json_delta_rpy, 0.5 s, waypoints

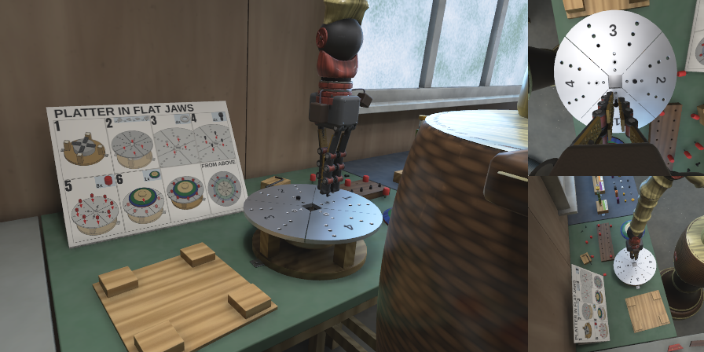R 464 -19 961, -1 0 -100, 99 12 -1, 9. Camera -98 412 1202, 85 -43 -32, -44 -90 3

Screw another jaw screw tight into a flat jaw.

{"arm": {"position": {"x": 0.6, "y": -0.8, "z": -15.4}}}
